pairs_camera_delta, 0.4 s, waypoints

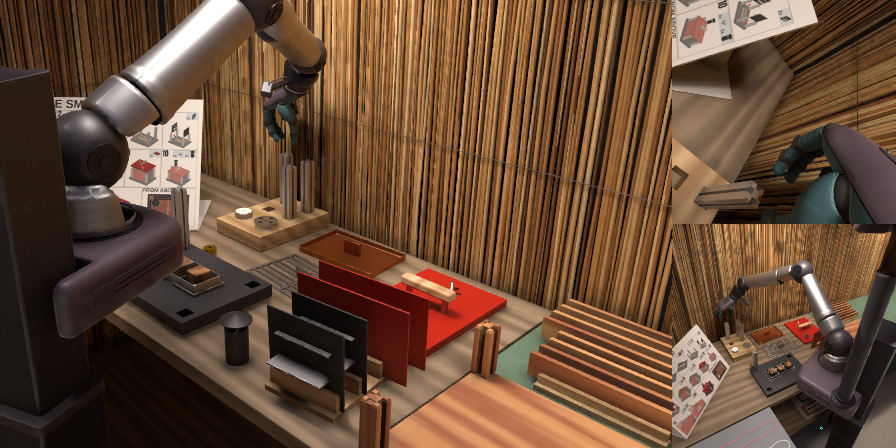R -113 -197 1643, 17 82 55, -72 -28 63, 34, tips 15 22 125, 23 71 126, 6 72 126, -10 40 66, -22 39 59. Base. Camera 654, 2 -92 -39

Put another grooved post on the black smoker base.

position x=-3 y=+42 z=+19 rotation rx=+0.2 ry=+0.2 rz=-0.1 grip=-1 thumb thumb_x=+0 thumb_y=-1 thumb_z=+0 index index_x=+0 index_y=+0 index_z=+0 middle middle_x=+0 middle_y=+0 middle_z=+0 ring ring_x=+0 ring_y=+0 ring_z=+0 little little_x=+0 little_y=+0 little_z=+0 | base forward=+0 left=+0 turn_left=+0.0
